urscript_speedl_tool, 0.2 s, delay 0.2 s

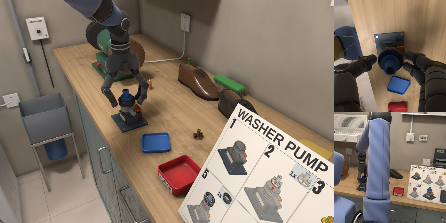R -153 465 825, 0 100 0, 94 0 35, 64, tips 0 -44 176, 15 42 178, -15 43 178. Base. Camera 559, -1 53 85, 100 2 0

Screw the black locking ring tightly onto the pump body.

speedl(in_tool([0.000, 0.000, 0.000, 0.00, 0.00, 0.00]), a=5)
rq_move(162)
set_thumb([0.000, 0.027, 0.000])
set_index([0.000, -0.028, 0.000])
set_middle([0.000, -0.027, 0.000])
set_base([0.000, 0.000, 0.00])
